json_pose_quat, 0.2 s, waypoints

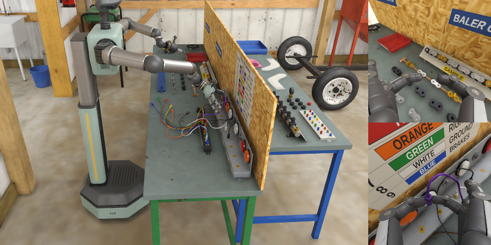R 775 -336 180, 77 -39 -51, -56 -80 -22, 7, tips 0 -15 129, 23 78 145, 0 10 132, -23 78 145. L 562 516 227, 73 50 -47, 57 -82 1, 25, tips 0 23 129, 23 -102 129, 0 -20 131, -23 -103 129. Base. Camera 429 -2123 1057, 5 87 -49, 100 -5 0
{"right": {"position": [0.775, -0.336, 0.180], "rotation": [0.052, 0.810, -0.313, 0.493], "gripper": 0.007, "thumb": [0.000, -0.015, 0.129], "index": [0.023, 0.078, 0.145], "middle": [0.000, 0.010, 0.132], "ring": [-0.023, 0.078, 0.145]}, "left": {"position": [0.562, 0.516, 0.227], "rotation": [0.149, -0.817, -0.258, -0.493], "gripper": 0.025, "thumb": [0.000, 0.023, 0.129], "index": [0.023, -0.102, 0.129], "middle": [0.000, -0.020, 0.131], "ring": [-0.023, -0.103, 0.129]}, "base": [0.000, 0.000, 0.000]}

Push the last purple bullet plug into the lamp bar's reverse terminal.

{"right": {"position": [0.780, -0.338, 0.146], "rotation": [0.125, 0.814, -0.281, 0.493], "gripper": 0.000, "thumb": [0.000, 0.007, 0.113], "index": [0.023, 0.077, 0.145], "middle": [0.000, -0.024, 0.102], "ring": [-0.023, 0.076, 0.145]}, "left": {"middle": [0.000, -0.020, 0.130]}}
